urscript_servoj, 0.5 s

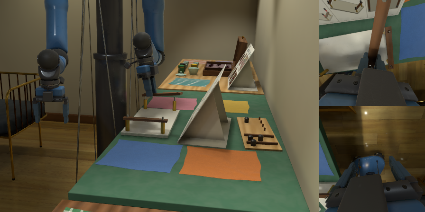R joints -9 16 89 0 -105 9, 527 -142 915, 0 0 -100, 0 -100 0, 94. L joints -10 -22 138 -12 -113 65, 294 222 967, 8 19 -98, 86 -50 -2, 23. Torso joints 766. Base. Camera 1902 249 1338, -97 1 -26, 0 100 2
servoj([-0.1635, 0.2830, 1.5488, -0.0002, -1.8323, 0.1636]) # right
rq_move(0) # right
servoj([-0.1777, -0.3876, 2.4122, -0.2180, -1.9678, 1.1287]) # left
rq_move(193) # left
set_torso([0.766])
set_base([0.000, 0.000, 0.0000])

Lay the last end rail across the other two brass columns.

servoj([-0.4171, -0.4001, 2.3190, -0.0614, -1.9590, 1.6051]) # left
rq_move(255) # left
